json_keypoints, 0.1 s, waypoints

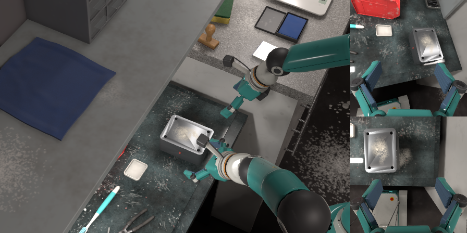R 520 -302 153, 44 5 -90, 5 -100 -3, 96. L 517 -88 151, 66 -32 -68, -21 -95 24, 96. Camera 275 735 1418, 22 -57 -79, -90 -44 6
{"right": {"points": [467.6, -307.7, 260.6, 517.6, -244.2, 154.6, 522.9, -360.0, 151.2]}, "left": {"points": [437.2, -49.5, 232.2, 504.5, -143.0, 165.2, 528.9, -33.2, 136.9]}}

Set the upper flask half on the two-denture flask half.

{"done": true}
